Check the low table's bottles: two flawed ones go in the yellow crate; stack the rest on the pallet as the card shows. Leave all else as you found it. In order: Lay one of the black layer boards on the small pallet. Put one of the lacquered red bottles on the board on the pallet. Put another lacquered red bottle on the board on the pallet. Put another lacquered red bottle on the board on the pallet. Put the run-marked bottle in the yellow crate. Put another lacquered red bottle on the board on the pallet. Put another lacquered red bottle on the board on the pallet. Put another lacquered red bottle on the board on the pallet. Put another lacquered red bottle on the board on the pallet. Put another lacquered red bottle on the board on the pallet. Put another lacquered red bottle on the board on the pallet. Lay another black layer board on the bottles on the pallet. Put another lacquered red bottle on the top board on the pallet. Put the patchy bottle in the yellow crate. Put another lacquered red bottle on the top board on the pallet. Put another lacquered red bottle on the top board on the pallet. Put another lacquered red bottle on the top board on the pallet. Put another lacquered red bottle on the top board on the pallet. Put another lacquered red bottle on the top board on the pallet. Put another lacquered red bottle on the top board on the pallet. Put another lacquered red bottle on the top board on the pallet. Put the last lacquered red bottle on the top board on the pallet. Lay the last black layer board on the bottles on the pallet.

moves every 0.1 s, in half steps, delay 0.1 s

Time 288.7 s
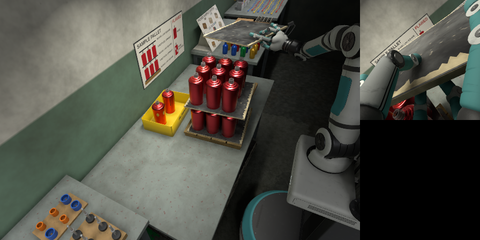C543 R598627545434493575495600505006t500490646i589470645m506510645r495510646l407468644e635579409

R442474423507474507500t501531473
R442474420507474507500
R443474421507474507500t501531473m493478485l498501499
R441474422507474507500
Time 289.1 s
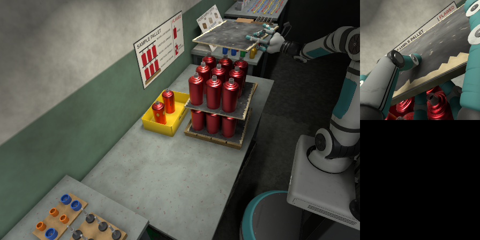C543 R584621526421489560491599507006t500490646i589470645m506510645r495510646l404467642e634577400

R444480424506474506500
R447488426503476502500
R451496431501478498500
R457506437498480496500t501532472r503474484
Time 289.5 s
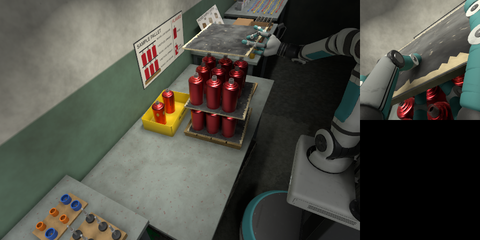C543 R573619512413489548491599506006t500490646i589470645m506510645r495510646l404467642e634576392

R470516450498486496500
R488526464499490497500
R502534478
R515542488t501532472m494478486r502474485l500502500
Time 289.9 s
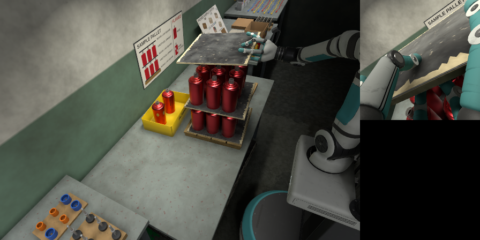C543 R567624501408495539496600503006t500490646i589470645m506510645r495510646l403467642e634576390

R519544493502500504500
R516540494
R510534495502500501500t501532471m495478486r501473484l502502501
R508532495500500500500
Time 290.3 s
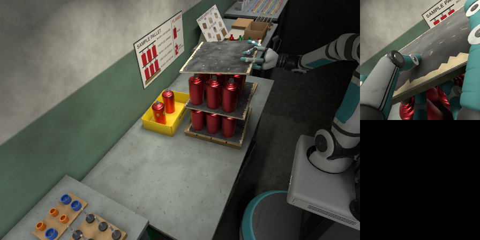C543 R570634500408496539497600503006t500490646i589470645m506510645r495510646l404467642e634576394

R508530495498500499500t501532471l503502502
R507526497498500499500t501532471l503503502
R507524497498500499500t501532472r501473485
R504524498498500496500t501531474r501474485
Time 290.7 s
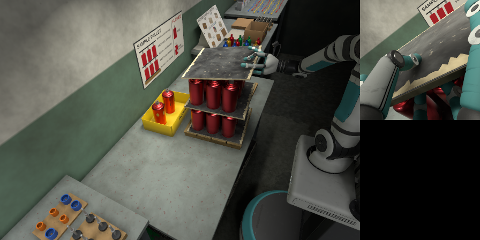C543 R572641499408500539500600501005t500491646i589471645m506510645r494509646l407469644e634576397

R504522498498500496500
R502518497498500496500t501531473m496479487l501500500
R501518498498500496500
R503518499499500494500
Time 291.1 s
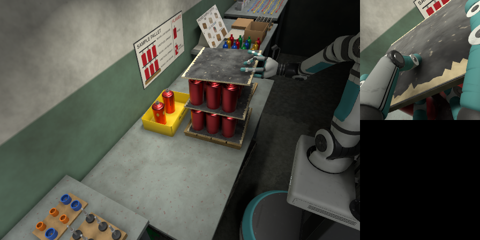C543 R572646499408504539504600499005t500491645i589471645m507510645r494509646l410471645e634576398

R503514499498500496500t501530474l501500500
R501506498498500496500
hold
hold
